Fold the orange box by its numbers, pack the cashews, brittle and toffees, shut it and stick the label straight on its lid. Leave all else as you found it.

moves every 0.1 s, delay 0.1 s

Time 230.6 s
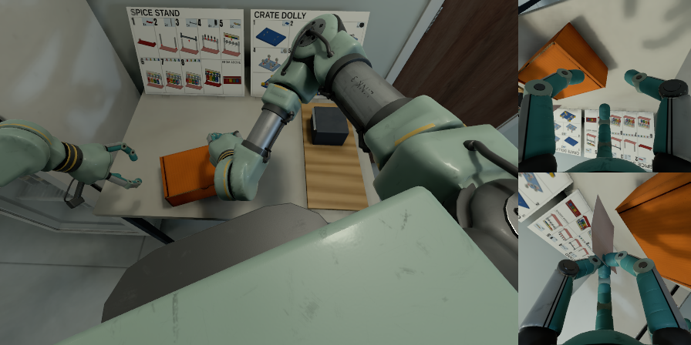C561 R474629351470551581419531450000t500494646i507504645m494503646e531564350 L413636330523592533407530480061t500538647i534480646m467481646e367575249 E477560

R454499465502463504500e507507500
R468499475501473503500e506501501
R484499486
R496499496
Rt500511494i490494494m514492491
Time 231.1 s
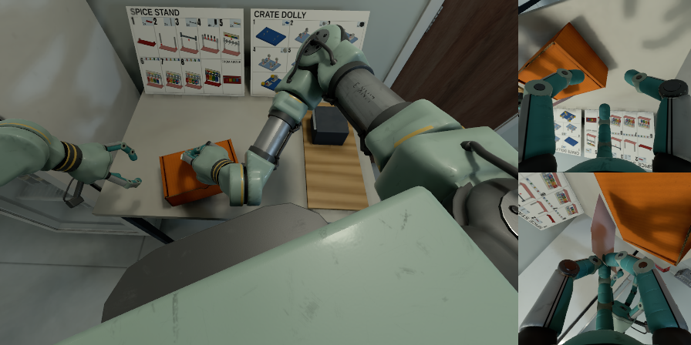C561 R459629339439548563443529423000t500495646i507504645m494503646e534568350 L413635330523592533407530480061t500538647i534480646m467481646e366575249 E477560

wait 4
R501499500
hold
hold
hold
R502505499e506508500 L510499508496500501500t500496500i497502500m503502500
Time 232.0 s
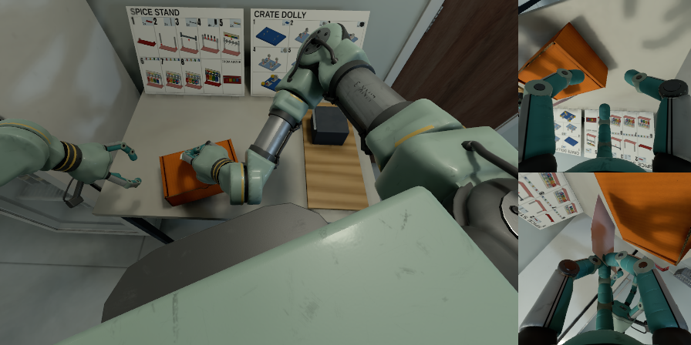C561 R458629339439548563444529423000t500495647i507505645m494503646e534568350 L413635330523592533407530480061t500538647i534480646m467481646e366575249 E477560

R503511499500499500500e511517498 L518500517492499501500t500488500i490506500m510506500
R505517499e512521497 L525501524489499501500t500488500i490506500m510506500
R505518498e512523496 L526501526489499501500t500488500i490506500m510506500
R504518496e510525494 L526502526488499501500t500490500i490506500m510506500
R503517493 L526501525489499501500t500495500i496502500m504502500
